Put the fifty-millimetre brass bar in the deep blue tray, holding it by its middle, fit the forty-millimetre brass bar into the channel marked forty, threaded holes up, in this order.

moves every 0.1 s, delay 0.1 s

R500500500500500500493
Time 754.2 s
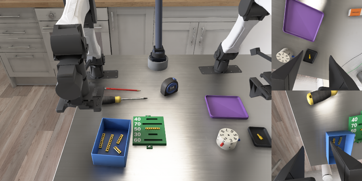C538 R461623385501600502600499508075 L608621394499600501600501506075

R504501498500496500500
R512504496500490500486
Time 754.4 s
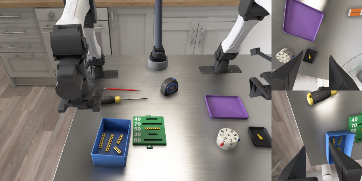C538 R461623385501600502600499508068 L608621394499600501600501506075

R522506494499481501500
R533507494499472501486
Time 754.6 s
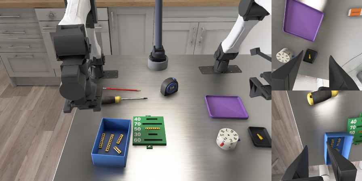C538 R464623385501600502599499516054 L608621394499600501600501506075

R541507493499466501500
R545509493498464500486
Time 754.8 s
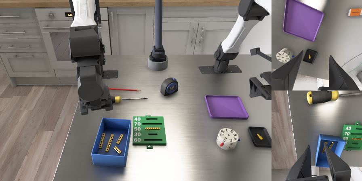C538 R471624385500600502593499536040 L608621394499600501600501506075

R546511493498463500500
R546514494498462500492
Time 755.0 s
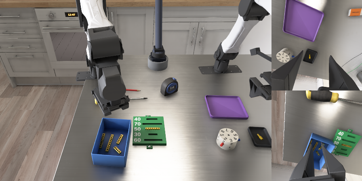C538 R482626384500600501578499563026 L608621394499600501600501506075

R546517493499462501500
R547519493498462501500
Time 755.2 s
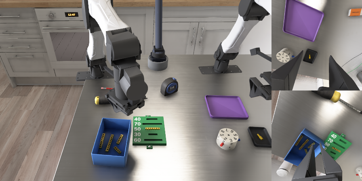C538 R489628384500600501564499576018 L608621394499600501600501506075

R548520494498462500500
R547521496498462500500
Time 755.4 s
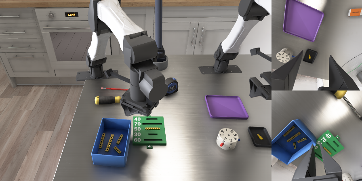C538 R498632383500600500543500590018 L608621394499600501600501506075

R542522495498465500500
R536524495499470500500
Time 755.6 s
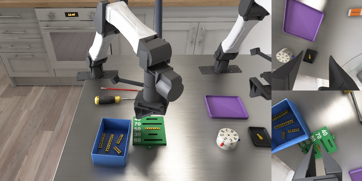C538 R507636383500600500518500598018 L608621394499600501600501506075

R525523496499479501500
R514520498500488502500
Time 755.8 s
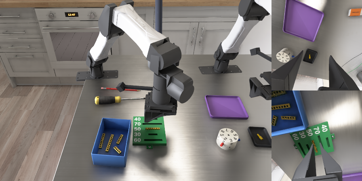C538 R513640383500600500500500600018 L608621394499600501600501506075

R505514499
R501511500
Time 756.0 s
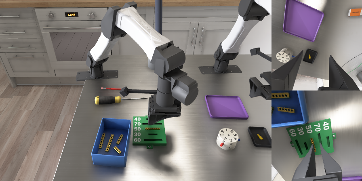C538 R515642383500600500494500600018 L608621394499600501600501506075

hold
hold
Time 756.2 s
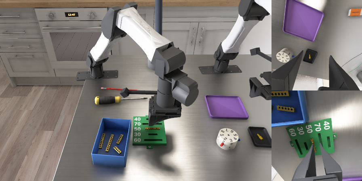C538 R515643383500600499494501600018 L608621394499600501600501506075

hold
R498508497
R498509494501500502500
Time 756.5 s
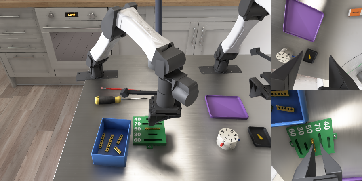C538 R515643383500600499494501600018 L608621394499600501600501506075

R502511489500500501500
R504511485498500500500
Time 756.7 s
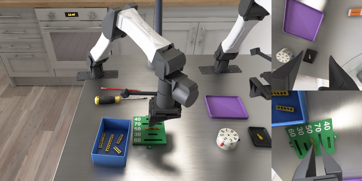C538 R515644382500600500494500600018 L608621394499600501600501506075

R502511490499500500500
R499514497501500501500
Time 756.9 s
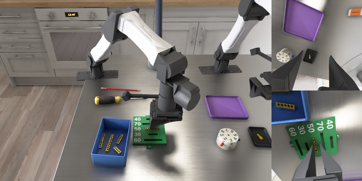C538 R516645380500600499494501600018 L608621394499600501600501506075

R497512499
R497511499501500502482
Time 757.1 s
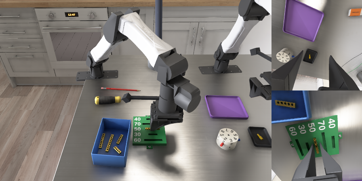C538 R516646380500600500494500600018 L608621394499600501600501506075

hold
hold
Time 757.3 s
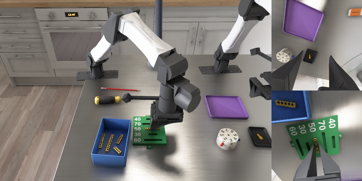C538 R516646379500600499494501600006 L608621394499600501600501506075

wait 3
R498498499500500500500
R497484497498499499500
R493475493498498499500
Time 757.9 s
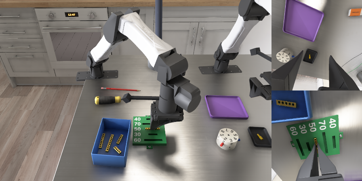C538 R516646379500600499494501600005 L608621394499600501600501506075

R487465489498497499500
R474453481496495499500
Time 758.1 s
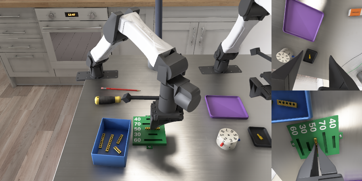C538 R516645379500600500493500600005 L608621394499600501600501506075

R464447475494493499500
R460449473493491499500
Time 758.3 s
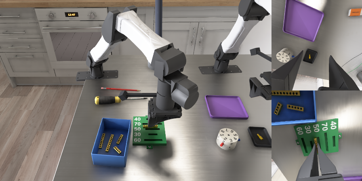C538 R512639377500600499490501600005 L608621394499600501600501506075

R460459472494489499500
R460480470496488499500
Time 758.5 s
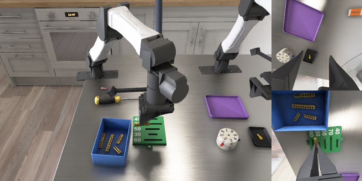C538 R504630371501600496485504599005 L608621394499600501600501506075

R459499469499488500500
R458510472502489501500
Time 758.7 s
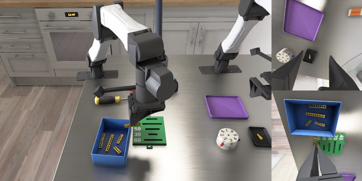C538 R495627364502600494475507597005 L608621394499600501600501506075

R458517475505490502500
R465520482506492503500
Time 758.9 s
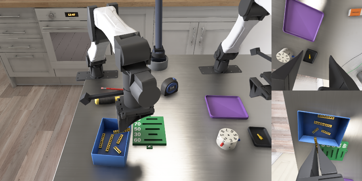C538 R489627359502600493469507595005 L608621394499600501600501506075

R476518489505495503500
R486512494
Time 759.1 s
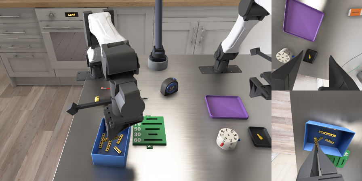C538 R482630355500600496463503593005 L608621394499600501600501506075

R493506497
hold
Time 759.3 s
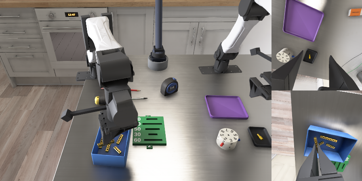C538 R479633354500600498462502593005 L608621394499600501600501506075

hold
R498500499500495501500
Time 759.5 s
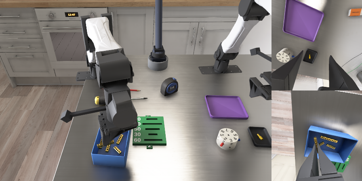C538 R478633353500600498462502593005 L608621394499600501600501506075

R498499498498491501500
R497506499498484501500
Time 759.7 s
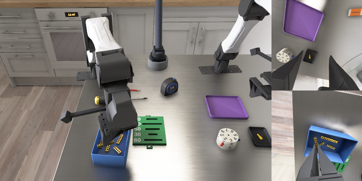C538 R479633353500600497459502591005 L608621394499600501600501506075

R496511498498480501500
R497512497498479501500
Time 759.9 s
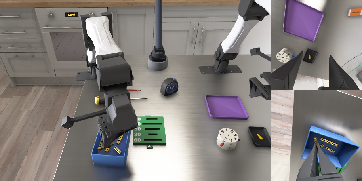C538 R478637353499600498448501586005 L608621394499600501600501506075

R497512496497483501500
R497518498499490501500
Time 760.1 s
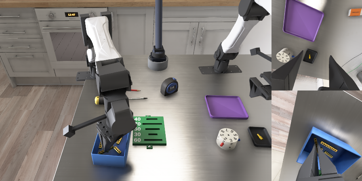C538 R478641353499600499437500578005 L608621394499600501600501506075

R496524499501496501500
R497518499
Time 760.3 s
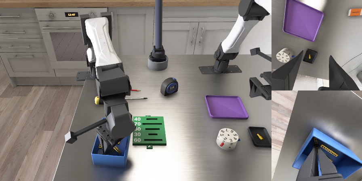C538 R478645353499600499433500574005 L608621394499600501600501506075

R497515500
R496513502
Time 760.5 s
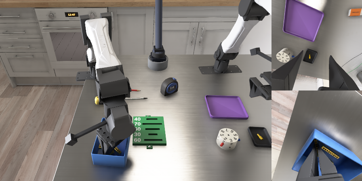C538 R479647352499600498432501574005 L608621394499600501600501506075

R496511502502500502510
R496511502502499502507
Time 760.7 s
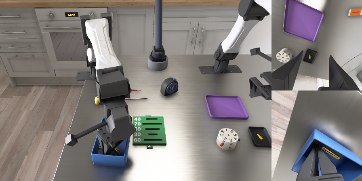C538 R478647352499600498432501574005 L608621394499600501600501506075

R496511502
hold
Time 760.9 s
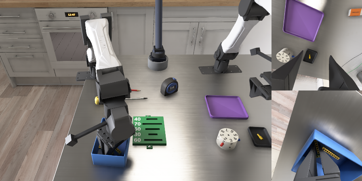C538 R478647353499600498432500573012 L608621394499600501600501506075

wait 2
R500497499499501500500
R502487499498502500500
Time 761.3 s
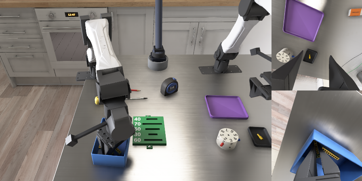C538 R478647353499600499432500573012 L608621394499600501600501506075

R503491501499508499500
R505496503501515498500
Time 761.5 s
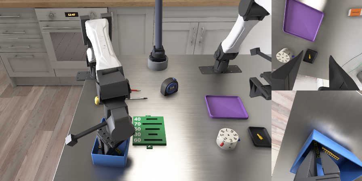C538 R479647354498600499433500574012 L608621394499600501600501506075

R507496504500523498500
R508496505500529498500
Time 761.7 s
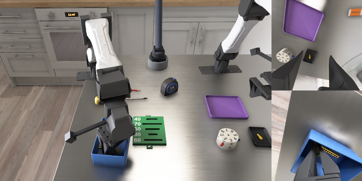C538 R479646354499600500440500580012 L608621394499600501600501506075

R508499507501533498500
R508501508503534498503
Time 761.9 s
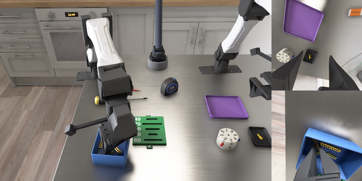C538 R480644355501600498457502590012 L608621394499600501600501506075

R507501510503534498500
R507500510502534498500
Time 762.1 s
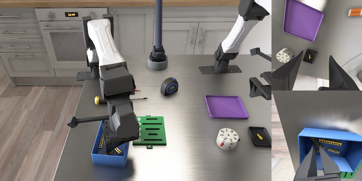C538 R481643356501600498480502598015 L608621394499600501600501506075

R505500510502535498500
R503501509502537498500 L499500500
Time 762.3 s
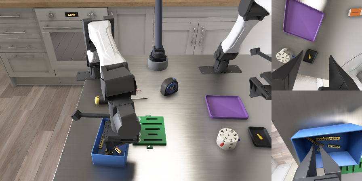C538 R481643358502600498503502600015 L608621394499600501600501506075

R505502510503536498500 L492498502498503499500
R505502509502535497500 L483496504495506497492
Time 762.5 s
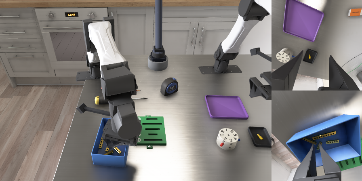C538 R482642359503600498528502596015 L608621394499600501600501506075

R504497508501535497500 L467495509492511495500
R503493507500535496500 L455495511490515495493
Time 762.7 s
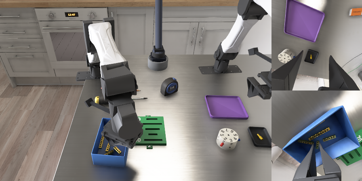C538 R483642361504600497550500587015 L605621395500600499600500502069

R504493507499536496500 L447495513489517495500
R505494507499536496500 L445496512488518495494
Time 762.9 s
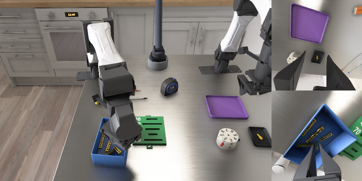C538 R484642363505600497569499573015 L596621397503600494600497492062

R505494508500536496500 L443497513488518496500
R505494507500535495500 L442496513488518497500
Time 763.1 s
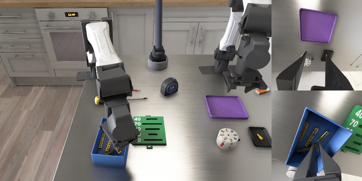C538 R484642364505600497584497554015 L585620399504599486598493480056

R505495506499535495500 L441496513487518498500
R505497506499535496500 L442497512487518499500
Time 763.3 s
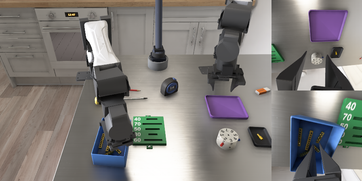C538 R485642366506600497595495532015 L573620401504598478594489468056

R506499506500535496500 L443500511488517500500
R505499506501532496500 L447502508489515500500
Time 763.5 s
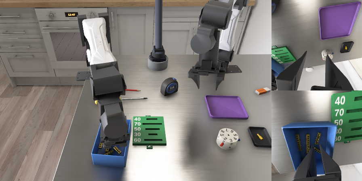C538 R486643368507600496599493509015 L561620403502595470589485457056

R504498505500525496500 L458503506492513499500
R502496503499517497500 L470504504495510499500
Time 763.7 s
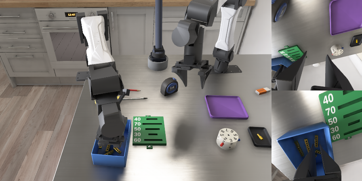C538 R487644369508600496599492487015 L550620405497593463584482449056

R502495500498509498500 L482502501
L490500498497502500500
